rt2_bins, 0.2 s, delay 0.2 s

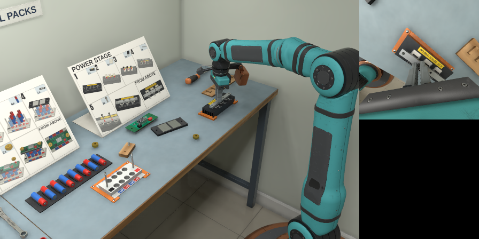R 614 232 62, 1 0 -100, 99 11 1, 8. Camera -718 566 850, 83 -10 -55, -13 -99 -1

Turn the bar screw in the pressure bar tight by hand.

0 128 128 128 128 127 47 255
